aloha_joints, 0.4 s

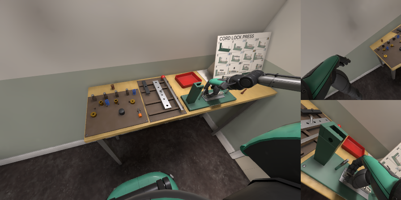R joints 50 102 -68 108 81 -26 14, 436 -488 37, 0 -1 -100, 100 2 0, 7, tips 16 36 124, 24 58 125, 6 58 125, -11 43 55, -22 42 51. L joints 94 101 -41 129 101 -91 32, 351 349 370, 0 0 -100, -100 0 0, 96, tips 15 12 123, 21 -106 124, 4 -106 125, -13 -107 122, -28 -104 102. Torso joints 222. Base. Head -18 42. Camera 143 -26 481, 60 -23 -77, -31 -95 5
[1.639, 1.759, -0.716, 2.252, 1.756, -1.595, 0.553, 1.00, 0.015, 0.012, 0.123, 0.021, -0.106, 0.124, 0.004, -0.106, 0.125, -0.013, -0.107, 0.122, -0.028, -0.104, 0.102, 0.872, 1.779, -1.191, 1.882, 1.416, -0.450, 0.238, 0.08, 0.016, 0.036, 0.124, 0.024, 0.058, 0.125, 0.006, 0.058, 0.125, -0.011, 0.043, 0.055, -0.022, 0.042, 0.051, 0.222, 0.000, 0.000, 0.000, -0.315, 0.734]

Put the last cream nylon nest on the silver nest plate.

[1.639, 1.759, -0.716, 2.252, 1.756, -1.595, 0.553, 1.00, 0.015, 0.012, 0.123, 0.021, -0.106, 0.124, 0.004, -0.106, 0.125, -0.013, -0.107, 0.122, -0.028, -0.104, 0.102, 0.872, 1.780, -1.191, 1.883, 1.416, -0.450, 0.238, 0.11, 0.015, 0.034, 0.124, 0.024, 0.061, 0.125, 0.006, 0.060, 0.125, -0.010, 0.043, 0.056, -0.022, 0.042, 0.051, 0.222, 0.000, 0.000, 0.000, -0.315, 0.734]
